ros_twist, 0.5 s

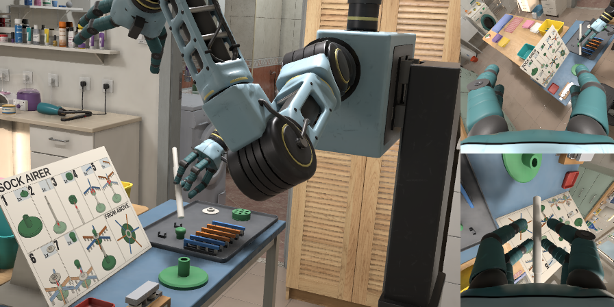R 466 -41 200, 34 61 -72, -14 79 60, 29, tips 19 -23 131, 19 22 131, -19 13 129, -19 -14 129. L 367 379 563, 68 -47 -57, -71 -62 -33, 112, tips 19 66 131, 19 -66 131, -19 -66 131, -19 66 131. Base. Camera -215 1207 614, 40 -89 -22, -91 -42 5

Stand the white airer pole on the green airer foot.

right_twist: {linear: {x: -0.100, y: 0.126, z: -0.066}, angular: {x: -0.62, y: -0.89, z: 0.87}}
right_gripper: {position: 0.029}
right_thumb: {thumb_x: 0.000, thumb_y: 0.000, thumb_z: 0.000}
right_index: {index_x: 0.000, index_y: 0.000, index_z: 0.000}
right_middle: {middle_x: 0.000, middle_y: 0.000, middle_z: 0.000}
right_ring: {ring_x: 0.000, ring_y: 0.000, ring_z: 0.000}
left_twist: {linear: {x: 0.000, y: 0.001, z: 0.000}, angular: {x: 0.00, y: 0.00, z: 0.00}}
left_gripper: {position: 0.112}
left_thumb: {thumb_x: 0.000, thumb_y: 0.000, thumb_z: 0.000}
left_index: {index_x: 0.000, index_y: 0.000, index_z: 0.000}
left_middle: {middle_x: 0.000, middle_y: 0.000, middle_z: 0.000}
left_ring: {ring_x: 0.000, ring_y: 0.000, ring_z: 0.000}
cmd_vel: {linear: {x: 0.000, y: 0.000}, angular: {z: 0.000}}
